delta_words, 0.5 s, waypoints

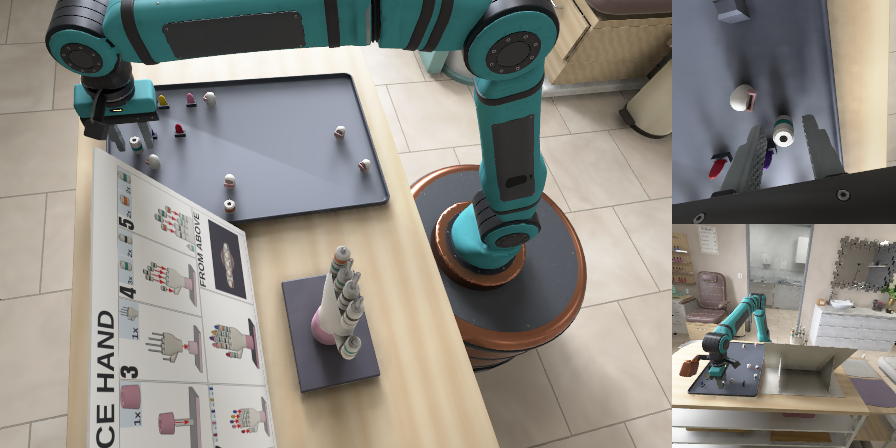R -269 663 492, 0 100 0, -97 0 -23, 35. Camera 692, 11 88 47, 99 -12 0

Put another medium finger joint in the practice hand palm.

R right 0 tipaway 0 close 26
